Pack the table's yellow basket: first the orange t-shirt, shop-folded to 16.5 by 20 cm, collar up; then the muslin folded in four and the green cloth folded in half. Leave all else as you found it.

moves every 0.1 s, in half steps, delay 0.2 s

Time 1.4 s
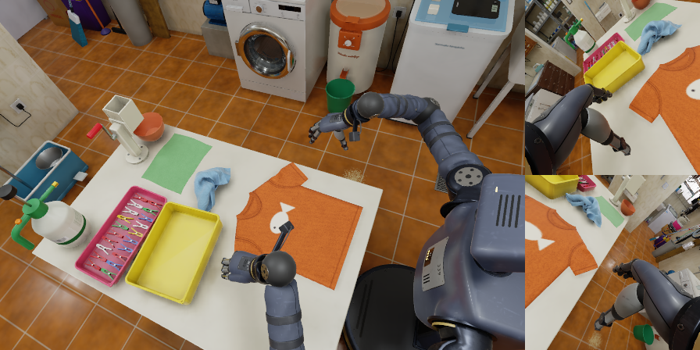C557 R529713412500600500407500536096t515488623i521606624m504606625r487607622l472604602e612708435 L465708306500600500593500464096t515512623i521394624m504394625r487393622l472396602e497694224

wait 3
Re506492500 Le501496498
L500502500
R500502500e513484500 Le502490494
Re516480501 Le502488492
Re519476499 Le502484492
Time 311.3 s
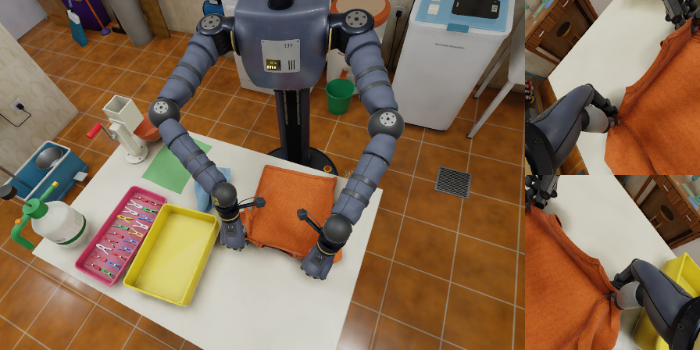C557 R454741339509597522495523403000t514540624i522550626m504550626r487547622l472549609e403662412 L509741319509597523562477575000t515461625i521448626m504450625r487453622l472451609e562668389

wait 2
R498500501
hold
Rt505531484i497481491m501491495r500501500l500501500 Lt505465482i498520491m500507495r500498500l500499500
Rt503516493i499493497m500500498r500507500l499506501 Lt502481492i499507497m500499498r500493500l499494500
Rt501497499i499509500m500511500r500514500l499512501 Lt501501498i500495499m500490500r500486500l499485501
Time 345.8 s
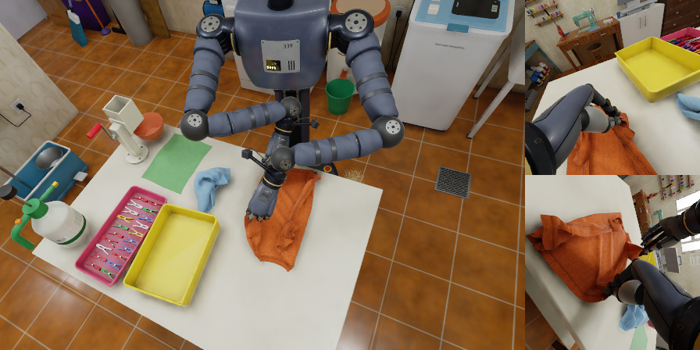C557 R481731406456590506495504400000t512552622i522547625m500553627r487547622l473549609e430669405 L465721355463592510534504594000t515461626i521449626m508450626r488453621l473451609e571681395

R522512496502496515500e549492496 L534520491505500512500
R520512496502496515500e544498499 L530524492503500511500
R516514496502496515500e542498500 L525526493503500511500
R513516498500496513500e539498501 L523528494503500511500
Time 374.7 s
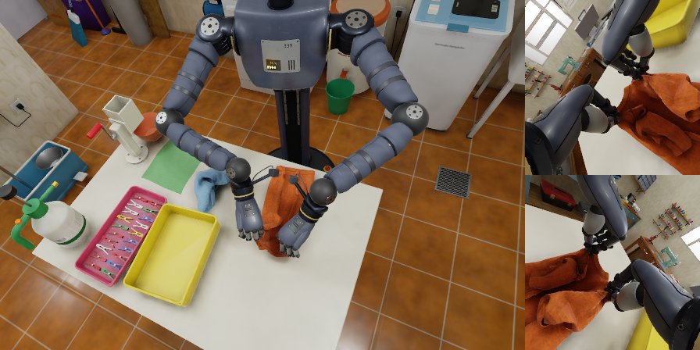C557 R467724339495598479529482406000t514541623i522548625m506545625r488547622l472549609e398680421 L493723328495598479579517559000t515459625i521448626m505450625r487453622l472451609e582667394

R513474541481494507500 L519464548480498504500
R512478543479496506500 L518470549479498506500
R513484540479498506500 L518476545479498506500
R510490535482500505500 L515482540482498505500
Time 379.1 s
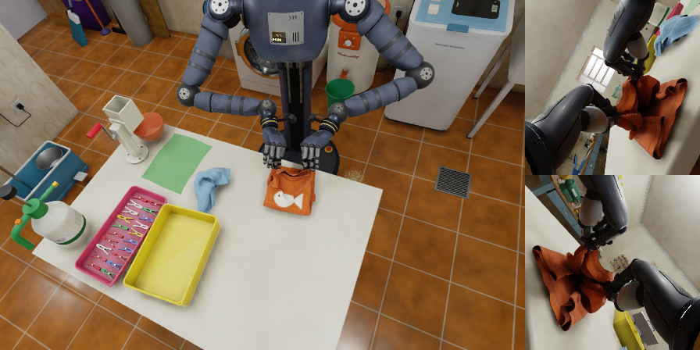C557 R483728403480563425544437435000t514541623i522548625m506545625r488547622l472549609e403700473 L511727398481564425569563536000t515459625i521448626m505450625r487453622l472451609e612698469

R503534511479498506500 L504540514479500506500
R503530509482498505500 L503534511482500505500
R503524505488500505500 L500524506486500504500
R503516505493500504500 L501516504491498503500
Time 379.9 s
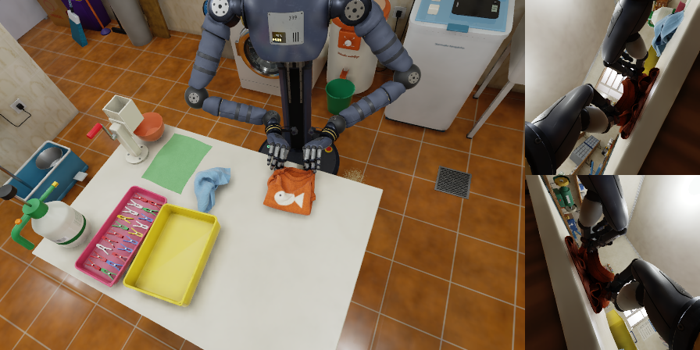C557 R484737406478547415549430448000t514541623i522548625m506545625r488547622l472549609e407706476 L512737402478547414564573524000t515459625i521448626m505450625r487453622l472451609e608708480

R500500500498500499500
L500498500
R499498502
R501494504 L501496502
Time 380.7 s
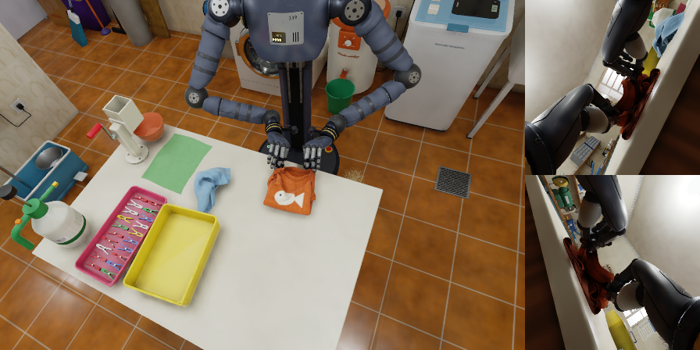C557 R484736407478546414549429449000t514541623i522548625m506545625r488547622l472549609e407707477 L512737403478547414564574523000t515459625i521448626m505450625r487453622l472451609e609708481

R507502517493500502500 L503502509493500502500
R506504516489500503500 L504504507491500502500
R504504514489500503500 L502506507491500502500
R503502511491500502500 L500504506491500502500
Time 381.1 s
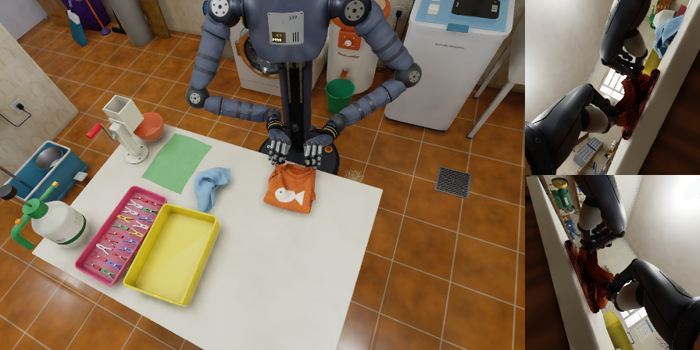C557 R486736411477542412550428452000t514541623i522548625m506545625r488547622l472549609e408708478 L513737405478542412563575520000t515459625i521448626m505450625r487453622l472451609e610708482

R502502507494500500500e505500497 L501502502493500502500
R501502504496500501500 L499502502
L500502500498500501500
hold
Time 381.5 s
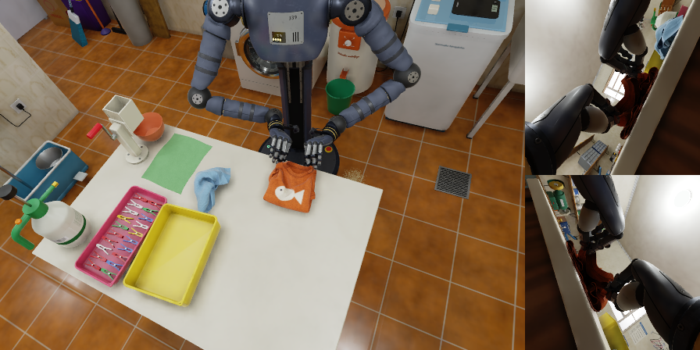C557 R486736412477537410551426456000t514541623i522548625m506545625r488547622l472549609e409709478 L513737405477538410562577516000t515459625i521448626m505450625r487453622l472451609e609708482

hold
hold
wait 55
R500496500 L500496500
R500494500t504523489i498486493m499496496r499504500l500503500 L500492500t504472486i498516493m499504497r500496500l499497500
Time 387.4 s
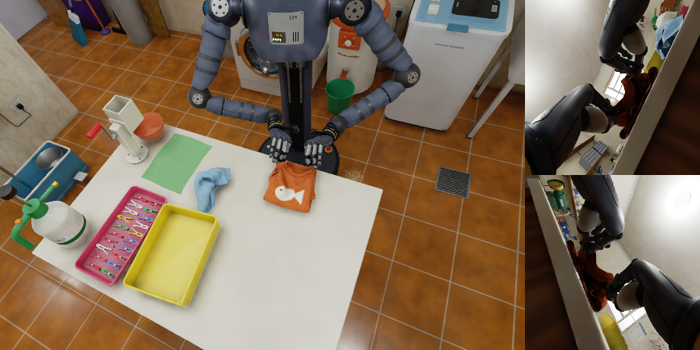C557 R486736412477537410551426456000t514541623i522548625m506545625r488547622l472549609e409709478 L513737405477537410562577516000t515459625i521448626m505450625r487453622l472451609e609709482

R500492500t502506497i499505500m499508500r499510500l499511501 L500492500t502492495i499501498m499494499r500493500l499491501
R499492502t501489501i500514500m499519502r500514500l500517500 L499492502t500510500i499494499m499486501r499483501l499485500
R499492502t503485502i501511499m499518501r500516501 L499490502t500514500i499487500m500487501r500487500l501484500
R501492502t502483503i501513499m499516501r500511500l501507499 L501492502t501517501i500485499m500488501r501492499l501490499
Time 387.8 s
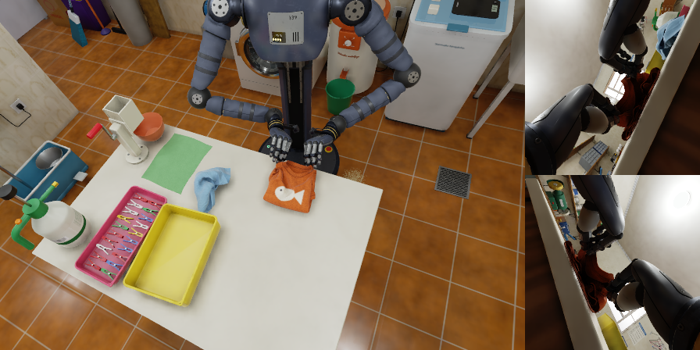C557 R486735412477537410551426456000t514541622i520556626m505552624r487555622l471559610e409709478 L513736406477537410562577516000t514459623i521446626m504444624r487446622l471443610e609708482

R504494507t501493501i500508500m499506499l501504500 L504494507t500509501i500490500m500495501r501494500l501495500
R506496514t500499500i500504501m500501500 L504496514t500502500i500497499r500496500l500498500
R508496523l500502500 L508496521i500501500
R510494528 L510496528m500501500
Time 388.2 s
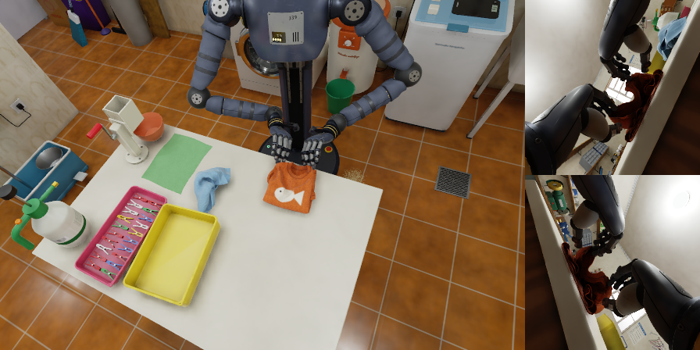C557 R487733414477537410551426456025t516527624i521567625m504567625r487566622l473567609e409709479 L514735407477537410562577516026t515474624i521433625m504433626r488435622l472432609e610708483

R512492531 L511492533
R513490533 L511488533
R510486530e504504501 L512486529
R508484523 L508484523
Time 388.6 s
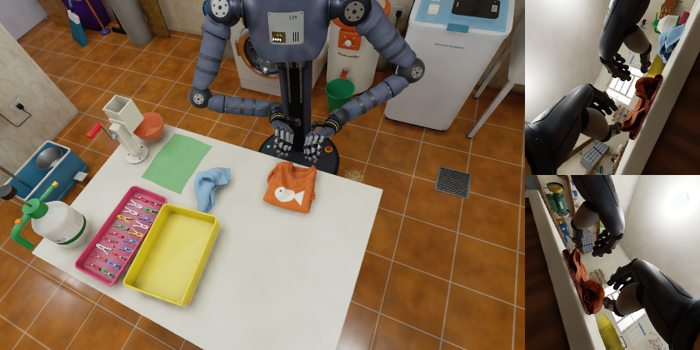C557 R489732420477537410551426456023t515528624i521566625m504566625r487566622l472568609e409711481 L516733414477537410562577516023t515472624i521434625m504434626r487434621l472432609e614705486

R505490512 L505490512
hold
L500500500
hold
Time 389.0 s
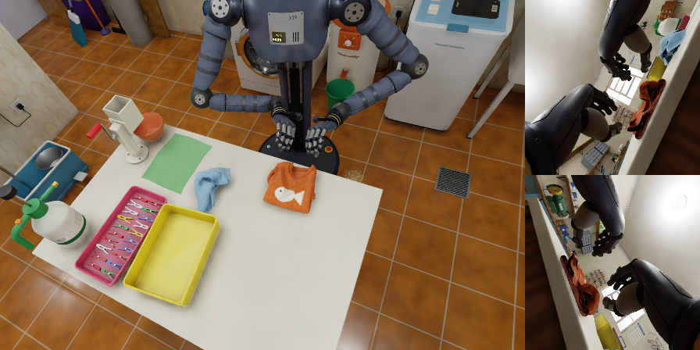C557 R490730424477537410551426456023t515528624i521566625m504566625r487566622l472568609e410711481 L517731417477537410562577516023t515472624i521434625m504434626r487434621l472432609e616704488

hold
R500498500
Rt500504500i500496500m500496500r500495500l500496500 Lt500497500i500503500m500505499r500504500l500505500
R496496499503502497500t500505500i500495500m500495500 L501496496504500499500t500496500i500504500
R494492498508502494500t500503500i500498500m500499500 L505490491510498501500r500504500
R490486497514504490500t501512497i500493498m500497499 L508484488516498501500i500501500m500501500
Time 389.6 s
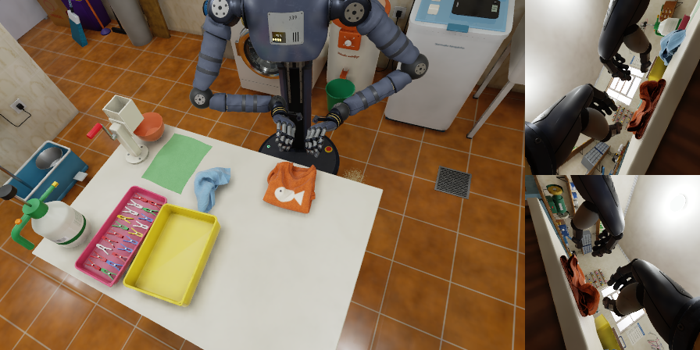C557 R490729424477537410550426456020t515529624i521564626m504564625r487564622l472566609e410711481 L517731417477538410562577516020t515471624i521435625m504437625r487436621l472434609e616704488

R487480494519506487500t500502499i500498499m500499499 L509482484523496501500t501490497i500505498m500502499
R484478491522508484500t500508497i500494498m500496499 L511478478527496502500t500498500i500501500m500500501
R482480490524508482500t499495502i500503501m500501501 L510478474530494503500t501492498i500504499m500502500
R480482490527508481500t500501500i500500501m500500501e489490497 L511480470532494504500t501488496i500506499m500503499
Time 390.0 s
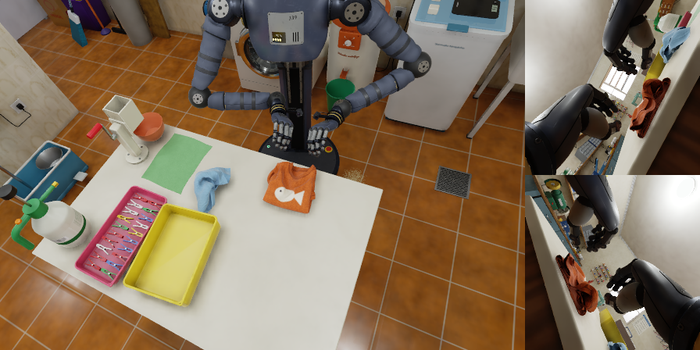C557 R488727423477549416542427446008t516537623i521559624m504561624r487561622l472564609e408710482 L519728414479550416561574528010t515464623i521440624m504440624r487438621l472436609e619700487

R481484488527510481500t501506499i500498500m500499500e489488495 L509484469532496504500t500502501i500498501m500500499
R479486485525510480500t500497501i500501501m500501500e491490495 L509486469532496504500t499508503i500497502m500498501
R480490483525508478500m500501500 L509490469533494502500
R480492483527508479500i500503501 L509494469533494502500i500499500
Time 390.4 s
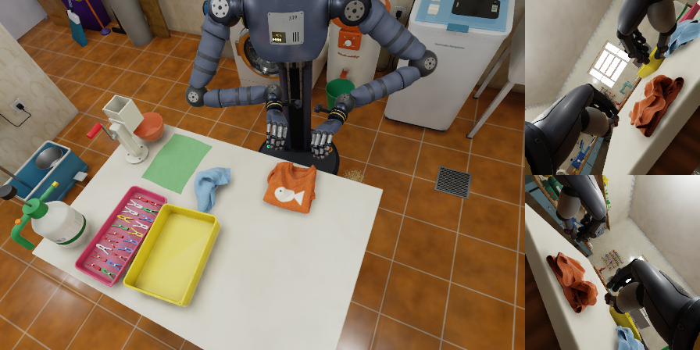C557 R484724421480568429528434430004t516539622i521558625m504560625r487561622l472564609e405708481 L521725408480567429558567547003t516460622i521441625m504441624r487438621l472437609e620694480

R478494483527508481500 L508496467533494502500
R478498483527510481500 L507500464535494502500
R477502480525510480500 L507502462534494504500
R475504478525508480500 L508504461532494504500
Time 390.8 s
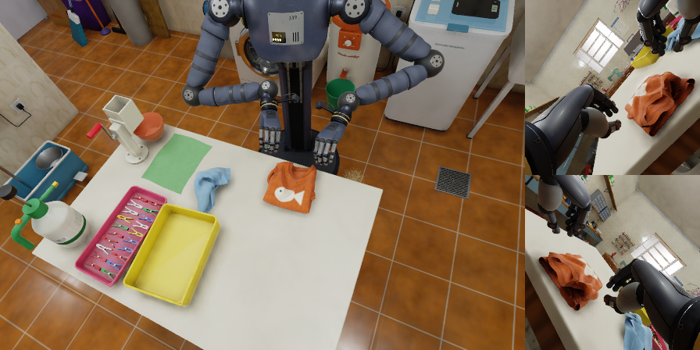C557 R480723418488583445514446417013t515533624i521561626m504561625r487561622l472564609e403706481 L523724401482582446555554564013t515467625i521439625m504439626r487438621l472437609e620688470

R474506475527508481500e483482495 L508506461533494502500
R475508473527510481500e485482493 L506510460533496502500
R475512473527510481500e487484496 L505512457532496504500
R477516474527508481500 L503516455532494504500
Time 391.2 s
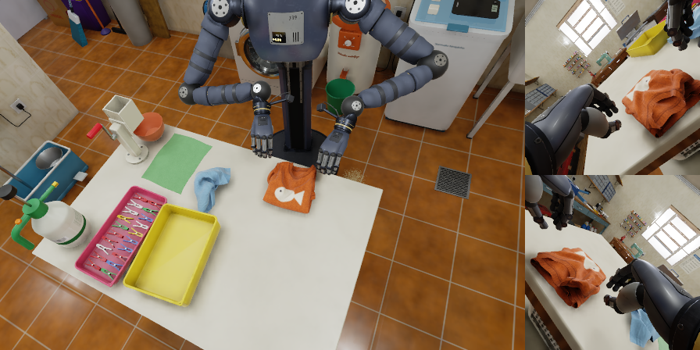C557 R475724414498593463501463407013t515533624i521561626m504561625r487561622l472564609e399703480 L525725393482593467551537578014t515467625i521439625m504439626r487438621l472437609e618683462

R477520472525508480500 L499520454532494504500
R478528470525508480500 L495528455532494504500
R480538469524508482500 L490536457530496503500
R485548474519506487500 L490546465523496501500e462504466
